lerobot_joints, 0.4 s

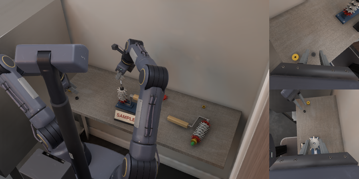R joints -30 48 5 67 0 61 123, 511 137 225, 0 43 -90, 100 0 0, 33. L joints 71 30 41 103 -8 36 104, 442 406 72, 38 -33 -86, -65 -76 1, 36. Torso joints 511. Base. Camera -430 -478 1192, 63 36 -69, 46 -89 -4
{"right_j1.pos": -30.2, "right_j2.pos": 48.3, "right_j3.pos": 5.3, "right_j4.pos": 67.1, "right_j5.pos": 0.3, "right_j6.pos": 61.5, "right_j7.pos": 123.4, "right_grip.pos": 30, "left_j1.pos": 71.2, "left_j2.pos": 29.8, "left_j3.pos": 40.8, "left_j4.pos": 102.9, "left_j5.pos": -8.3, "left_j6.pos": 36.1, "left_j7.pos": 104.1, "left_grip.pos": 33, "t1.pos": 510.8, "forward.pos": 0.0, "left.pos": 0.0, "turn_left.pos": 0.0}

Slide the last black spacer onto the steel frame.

{"right_j1.pos": -29.8, "right_j2.pos": 48.5, "right_j3.pos": 5.2, "right_j4.pos": 68.6, "right_j5.pos": 0.4, "right_j6.pos": 59.8, "right_j7.pos": 122.9, "right_grip.pos": 0, "left_j1.pos": 70.8, "left_j2.pos": 31.7, "left_j3.pos": 39.3, "left_j4.pos": 103.2, "left_j5.pos": -9.2, "left_j6.pos": 34.0, "left_j7.pos": 103.4, "left_grip.pos": 33, "t1.pos": 510.9, "forward.pos": 0.0, "left.pos": -0.1, "turn_left.pos": 0.0}
